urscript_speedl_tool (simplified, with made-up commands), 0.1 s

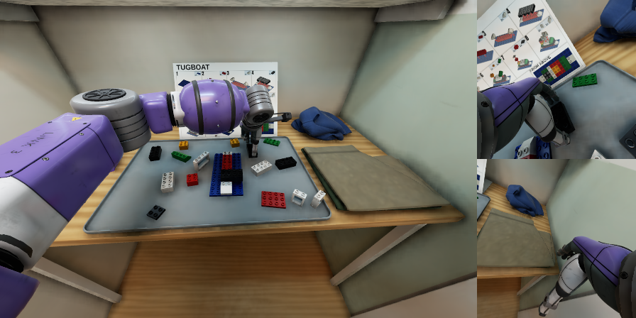R 451 206 161, 0 100 0, 48 0 88, 96, tips 15 -12 123, 21 106 124, 4 106 125, -13 107 122. L 50 339 487, 0 100 0, 11 0 -99, 72, tips 15 -3 124, 24 -90 126, 6 -90 125, -10 -40 66. Base. Head 21 39. Camera 371, 0 63 77, 100 0 0

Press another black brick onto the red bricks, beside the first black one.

right: speedl(in_tool([0.000, 0.000, 0.000, 0.00, 0.00, 0.00]), a=5)
right: rq_move(0)
right: set_thumb([0.000, 0.000, 0.000])
right: set_index([0.000, 0.000, 0.000])
right: set_middle([0.000, 0.000, 0.000])
right: set_ring([0.000, 0.000, 0.000])
left: speedl(in_tool([0.003, -0.001, 0.007, 0.00, 0.00, 0.00]), a=5)
left: rq_move(63)
left: set_thumb([0.000, 0.000, 0.000])
left: set_index([0.000, 0.000, 0.000])
left: set_middle([0.000, 0.000, 0.000])
left: set_ring([0.000, 0.000, 0.000])
set_base([0.000, 0.000, 0.00])
set_head([0.00, 0.00])
